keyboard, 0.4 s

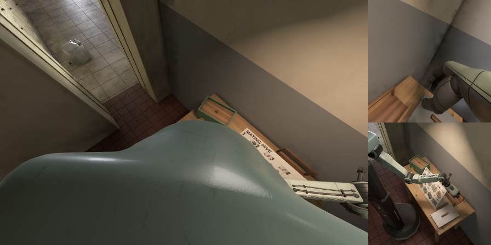R 741 684 -80, 13 98 15, 79 -1 -61, 30, tips 19 31 149, 31 81 150, 8 81 150, -13 48 80. Base. Camera 966, 0 91 40, 100 0 0

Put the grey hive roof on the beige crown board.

> a31 f40 s82 i3 e7 l3 x1
